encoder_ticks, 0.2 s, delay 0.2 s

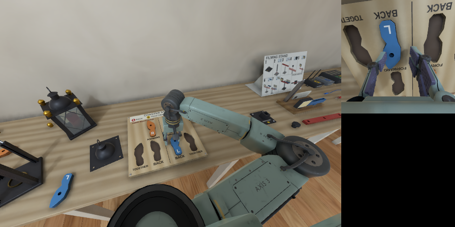R joints 87 92 -82 134 -83 94 -126, 550 -117 58, 0 0 -100, 11 99 1, 52. Torso joints 599. Base. Camera 234 -22 571, 68 -19 -71, -27 -96 0
3039,3094,1111,3572,1100,3116,611,52,599,0,0,2048

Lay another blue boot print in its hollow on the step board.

2883,3156,1186,3634,1202,3110,858,57,599,0,0,2048
